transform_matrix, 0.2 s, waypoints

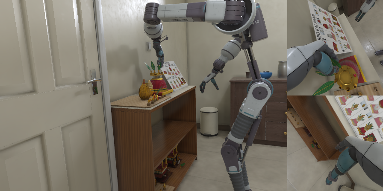R 320 -545 794, -6 -27 -96, 93 34 -16, 119, tips 21 -14 152, 30 130 154, 6 130 154. L 666 -182 1069, -7 46 -88, -17 87 47, 16, tips 21 -40 153, 34 -75 156, 9 -77 154. Base. Camera -133 1552 1119, 48 -86 -16, -87 -48 -6
right matrix: -0.367 0.928 -0.063 0.320 0.900 0.337 -0.275 -0.545 -0.234 -0.157 -0.960 0.794; gripper: 0.119; thumb: 0.021 -0.014 0.152; index: 0.030 0.130 0.154; middle: 0.006 0.130 0.154
left matrix: -0.983 -0.170 -0.070 0.666 -0.183 0.867 0.464 -0.182 -0.018 0.469 -0.883 1.069; gripper: 0.016; thumb: 0.021 -0.040 0.153; index: 0.034 -0.075 0.156; middle: 0.009 -0.077 0.154
base: 0.000 0.000 0.000

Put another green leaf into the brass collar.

right middle: 0.006 0.130 0.155
left matrix: -0.983 -0.170 -0.071 0.666 -0.184 0.866 0.465 -0.182 -0.017 0.470 -0.883 1.068; gripper: 0.019; index: 0.034 -0.076 0.155; middle: 0.009 -0.082 0.155
